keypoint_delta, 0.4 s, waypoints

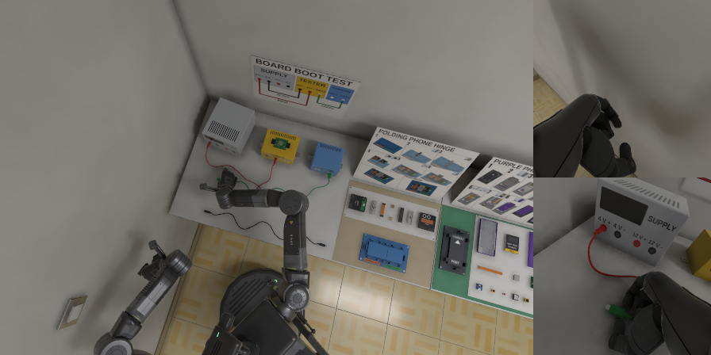R -214 1419 367, -33 94 10, 30 0 95, 12, tips 18 28 106, 18 66 108, 6 43 74, -10 40 66, -21 39 60. L -450 1237 -7, -35 87 36, 72 1 69, 14, tips 17 -26 107, 17 -67 108, 7 -43 74, -10 -40 66, -22 -39 60. Base. Camera 1416, 0 97 26, 100 0 0

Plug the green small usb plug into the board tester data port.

R500500500502501506498501494t500504500i500495500m500500500r500501499l500501499 L499500500504501503498501497t500501501i500500500m500500500r500499499l500500500 B500500500
